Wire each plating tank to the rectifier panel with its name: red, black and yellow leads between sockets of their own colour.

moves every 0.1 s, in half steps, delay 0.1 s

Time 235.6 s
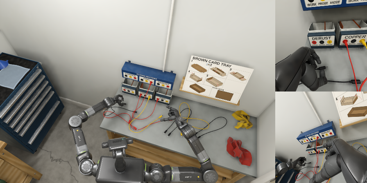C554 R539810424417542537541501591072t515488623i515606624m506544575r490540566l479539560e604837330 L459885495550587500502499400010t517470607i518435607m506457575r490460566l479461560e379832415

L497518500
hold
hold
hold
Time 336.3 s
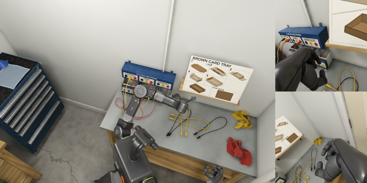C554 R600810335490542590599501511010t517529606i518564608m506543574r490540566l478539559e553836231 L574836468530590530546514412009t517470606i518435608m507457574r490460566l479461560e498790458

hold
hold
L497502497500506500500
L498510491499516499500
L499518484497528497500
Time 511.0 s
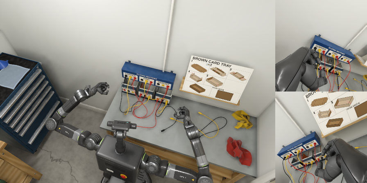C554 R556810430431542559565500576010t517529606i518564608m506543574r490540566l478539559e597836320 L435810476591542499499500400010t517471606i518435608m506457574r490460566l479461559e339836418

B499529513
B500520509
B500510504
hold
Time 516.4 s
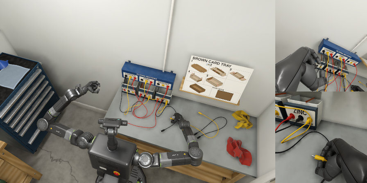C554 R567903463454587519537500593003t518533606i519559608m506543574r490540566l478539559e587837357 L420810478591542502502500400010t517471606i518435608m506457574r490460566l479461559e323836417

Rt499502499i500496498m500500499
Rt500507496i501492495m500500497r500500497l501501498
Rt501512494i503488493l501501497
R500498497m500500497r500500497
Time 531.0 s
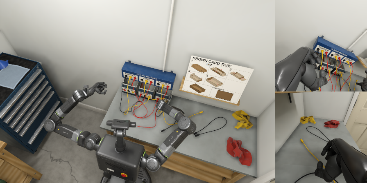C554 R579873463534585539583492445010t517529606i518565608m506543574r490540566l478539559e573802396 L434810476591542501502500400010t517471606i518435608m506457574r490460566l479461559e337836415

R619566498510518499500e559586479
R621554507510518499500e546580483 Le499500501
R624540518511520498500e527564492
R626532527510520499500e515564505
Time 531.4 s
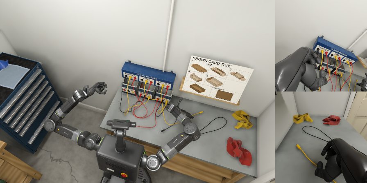C554 R602885464539583540575496434010t517529606i518565608m506543574r490540566l478539559e583817393 L434810476591542501502500400010t517471606i518435608m506457574r490460566l479461559e337836415

R617528540510518499500e497558524
R605528551509514498500e481556541
R577524562506508497500
R550518568504504499500
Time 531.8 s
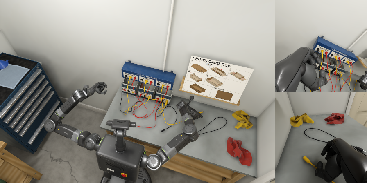C554 R625892471544580539567499426010t517529606i518565608m506543574r490540566l478539559e584829396 L434810476591542501502500400010t517471606i518435608m506457574r490460566l479461560e337836415

R522510558
R509504540
R500500521
R500498508
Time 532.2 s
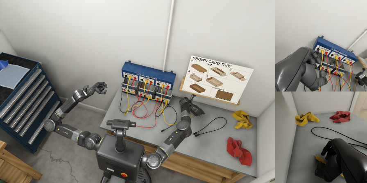C554 R630895481545580540566500425010t517529606i518565608m506543574r490540566l478539559e576837407 L434810476591542501502500400010t517471606i518435608m506457574r490460566l479461559e337836415

hold
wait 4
R499496499
hold
hold
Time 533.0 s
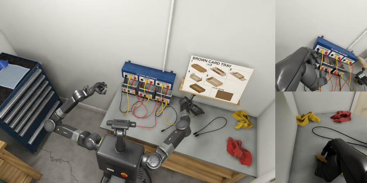C554 R630895482545580540566500425010t517529606i518565608m506543574r490540566l478539559e574838408 L434810476591542501502500400010t517471606i518435608m506457574r490460566l479461560e337836415

hold
R506508495
R513518491
R518528487
R518530487
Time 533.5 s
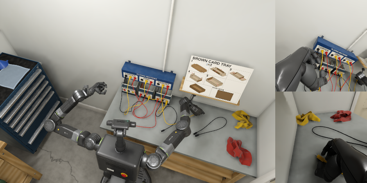C554 R631896482545580540566500425010t517529606i518565608m506543574r490540566l478539559e575839408 L434810476591542501502500400010t517471606i518435608m506457574r490460566l479461560e337836415

R510530491
R506524495
R500518500
R499516499
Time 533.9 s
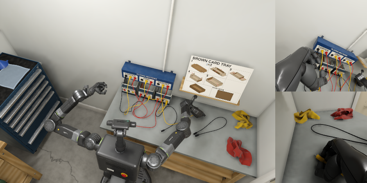C554 R633902480545580540566500425010t517529606i518565608m506543574r490540566l478539559e575842408 L434810476591542501502500400010t517471606i518435608m506457574r490460566l479461559e337836415

Rl501501501
hold
Rr501500500
hold
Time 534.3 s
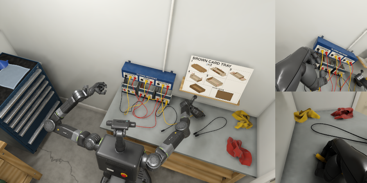C554 R633903480545580539566500425010t517529606i518565608m506543574r490541566l480539559e574843408 L433810476591542501502500400010t517471606i518435608m506457574r490460566l479461559e337836415

Rl499500501
Rt500505500i500495500
hold
Ri501495500
Ri501495500
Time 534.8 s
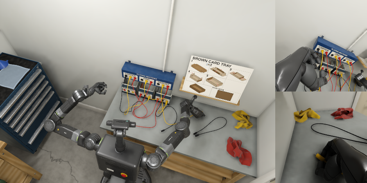C554 R633903480545580539566500425005t517532606i518562608m506543574r490541566l479539559e574843408 L434810476591542501502500400010t517471606i518435608m506457574r490460566l479461559e337836415

Rt500499500i500499500
Rt501502498i501495498m500500499r500500499l500500499
Rt501508496i501491495m500500497r500500497l500500498
Rt501512494i502488493l500500497
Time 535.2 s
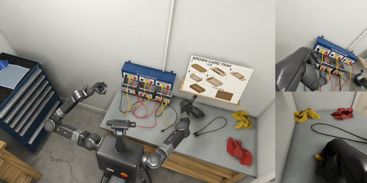C554 R633903480545580539566499425003t518533606i518559608m506543574r490541566l479539559e574843408 L434810476591542501502500400010t517471606i518435608m506457574r490460566l479461559e337836415

R500504500i502489494m500500497r500500497
R500496500m500500497r500500497l501501497
R499484501m500500497r500500497
R499472499t501511494i502489494m500500497r500500497l501501498
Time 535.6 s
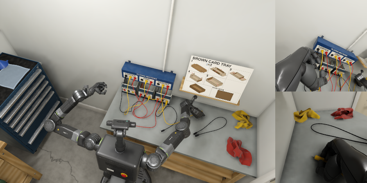C554 R633903480545580539566500425001t518534606i518557608m507543570r490541563l479539556e574843408 L434810476591542501502500400010t517471606i518435608m506457574r490460566l479461559e337836415

R497462484503500497500t501508497i502491496m500500497r500500497l500500498
R491458463t501505498i501494497m500500497l500500498
R482458441m500500497r500501497l500500498
R477462424t501506497i501493496l500501498
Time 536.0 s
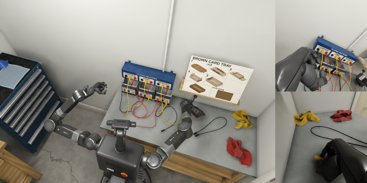C554 R632897478545579540566500425001t517535606i519557608m507543566r490540559l479540553e579837404 L434810476591542501502500400010t517471606i518435608m506457574r490460566l479461559e337836415

R474468414t501507497i502492496m500501498r500501498
R472468409t501509496i502491495r499501498
R471468411t501510495i502490494m500501499l500501499
R472468409t501511494i502489493m500501499r499501499
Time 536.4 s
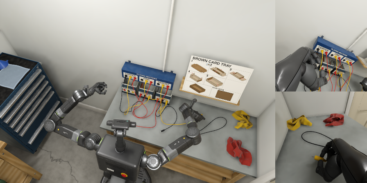C554 R627890462546579541567500425001t518535606i519557609m507544563r490542557l479541551e589828388 L434810476591542501502500400010t517471606i518435608m506457574r490460566l479461559e337836415

R472470409t501512494i502488493r500501499
R474470414e525484423
R477474427e518488436 Le499498499
R482480444
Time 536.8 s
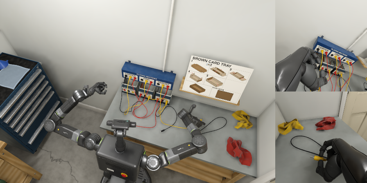C554 R622884445545579541567500426001t517535606i523557609m507545563r490543556l478542551e595825372 L434810476591542501502500400010t517471606i518435608m506457574r490460566l479461559e337835415

R488490465
R495494486t503511494i497490493
Rt503507496i497493495
R501498499t503508496i498492495
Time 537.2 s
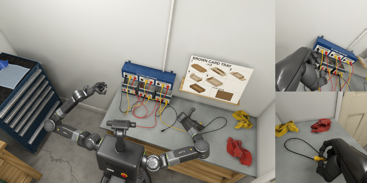C554 R619882437545579541567500425001t516535607i522557609m507545563r490543556l478542551e597824365 L434810476591542501502500400010t517471606i518435608m506457574r490460566l479461559e336835415

Rt502510495i501491495
Rt501511494i501490494
Rt501513493i502489493
hold
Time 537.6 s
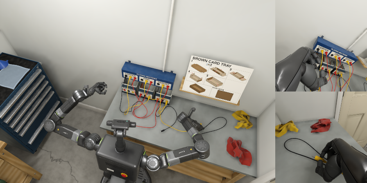C554 R619882437545579541567500425002t519534607i518557609m507545563r490543556l478542551e597824365 L434810476591542501502500400010t517471606i518435608m506457574r490460566l479461559e337835415

hold
hold
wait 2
R492488497500496500500
R480474496501492499500t501517489i503485490
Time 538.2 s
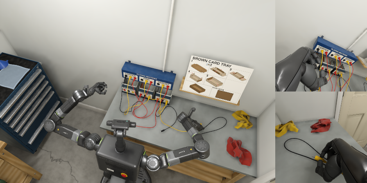C554 R619882437545579541567500425002t519534607i518557609m507545563r490543556l478542551e597824365 L434810476591542501502500400010t517471606i518435608m506457574r490460566l479461559e337835415

R466454493501486499500t502518489i504484490
R452440489503478497500t502519488i504483489
R437424487504472499500t501515492i502487492
R427412485504466499500t500510495i502491495r500501499
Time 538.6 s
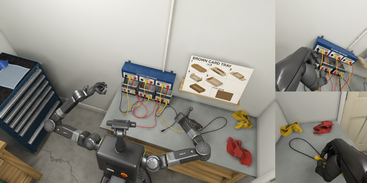C554 R612873436541578546575500433002t519534607i518557609m507545563r490543556l478542551e597823361 L434810476591542501502500400010t517471606i518435608m506457574r490460566l479461560e337835415

R422404484503464497500r500501500
R420400483503464497500t500511494i500489493e496474460
R419400484503464497500t501513492i502487492
R423404486504464499500t501515491i503486491
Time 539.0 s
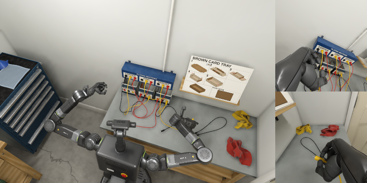C554 R596854434530576557588500453002t518534607i518557609m507545563r490543556l478542550e597819352 L434810476591542501502500400010t517471606i518435608m506457574r490460566l479461559e337835415

R433416488504468499500t501517490i503484490
R445430487503474500500t501519488i504483488
R458448492503480500500t501517490i503484490
R472464496501486499500t501512493i502488493
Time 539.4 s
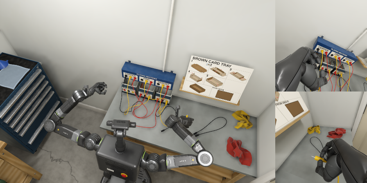C554 R583838431519575564596500472002t518534607i519557609m507545563r490543556l478542550e596815348 L434810476591542501502500400010t517471606i518435608m506457574r490460566l479461559e337836415

R485482498500492500500t500509495i501491495
R496492498
hold
hold
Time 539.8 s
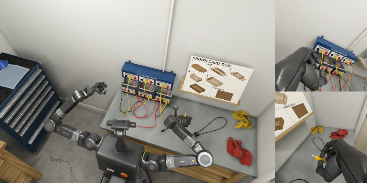C554 R580835431516575565597500476002t517534607i518557609m507545563r490543556l478542550e596814347 L434810476591542501502500400010t517471606i518435608m506457574r490460566l479461559e337836415

hold
hold
hold
R501500501
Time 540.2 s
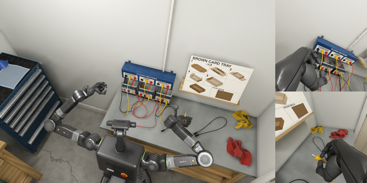C554 R580835431515574565597500476002t517534607i518557609m507545563r490543556l478542550e596814347 L434810476591542501502500400010t517471606i518435608m506457574r490460566l479461559e337836415

hold
hold
hold
R504514504
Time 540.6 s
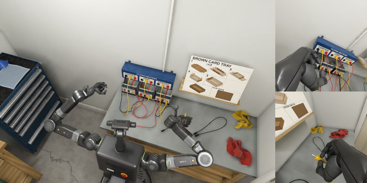C554 R580835431515575565597500476002t517534607i518557609m507545563r490543556l478542550e596814347 L434810476591542501502500400010t517471606i518435608m506457574r490460566l479461559e337836415

R509532513497498500500
R517556522496494501500e504516502
R522574531493492501500
R525590537491492502500
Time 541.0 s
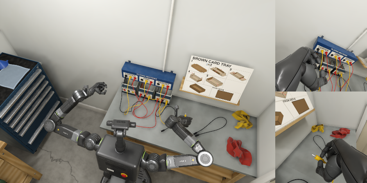C554 R582843434514576564598500479002t517534607i518557609m507545563r490543556l478542550e596816348 L434810476591542501502500400010t517471606i518435608m506457574r490460566l479461559e337836415

R528598540490492501500t502512494i502490494
R529602541490492501500t502513492i503488492
R530602543490490501500t502515491i503487491e504520523
R527602543490490501500t502517490i503485490
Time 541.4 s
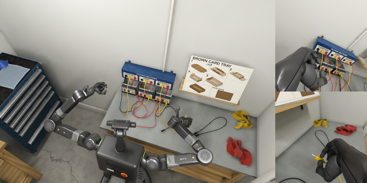C554 R587862442510580559599500484002t518534607i518557609m507545563r490543556l478542550e598821351 L434810476591542501502500400010t517471606i518435608m506457574r490460566l479461559e337836415

R527600543490490501500t502518489i503484489e504528534
R529600541490492501500t502519488e504536540
R529600541490492501500i503483488e501528543
R525592537493492501500
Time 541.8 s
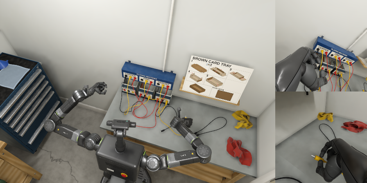C554 R593882450506584553599500490002t517535607i520557609m507545563r490543556l478542550e598826357 L434810476591542501502500400010t517471606i518435608m506457574r490460566l479461559e337836415

R520584531494494500500
R513564518496496501500
R507548507
R503532500
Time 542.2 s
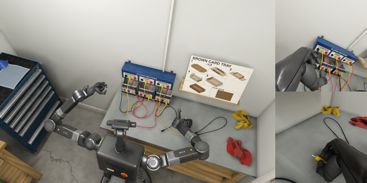C554 R596898455503587550600500494002t517534607i518557609m507545563r490543556l478542550e598830365 L434810476591542501502500400010t517471606i518435608m506457574r490460566l479461559e337836415

R499526499t503515491i503486491
R499514499t502510494i502491494r500500499
Ri502491495
Rt501511494i502490494
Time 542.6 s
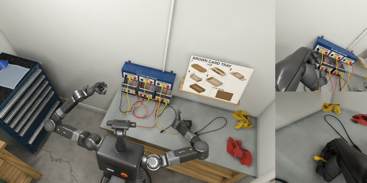C554 R596902455503586550600500494002t518534607i519557609m507545563r490543556l478542550e598832366 L434810476591542501502500400010t517471606i518435608m506457574r490460566l479461559e337836415

Rt501510495i502491495
Rt501512494i502489494
Rt500506497i500494497
Rt500499500i499500500
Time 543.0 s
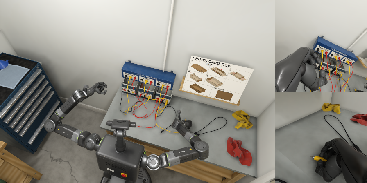C554 R596903455503587550600500494002t518535606i521557609m507545563r490543555l478542550e598832366 L434810476591542501502500400010t517471606i518435608m506457574r490460566l479461559e337836415

Ri499501500
Rt500498500i500502500
Rt500497501i500503500
Rt500496500i499503500
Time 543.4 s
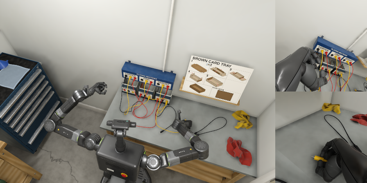C554 R596903455503587550600500494004t518533606i519558609m507545563r490543555l478542550e598832366 L434810476591542501502500400010t517471606i518435608m506457574r490460566l479461560e337836415

Rt500495501i499507499m500499504r500498504l500498502
Rt500498500i499505499m500498507r500499503l500498505
Rt499500500m500499508r500498507l500499504
Rm500500507r500499504l501499506
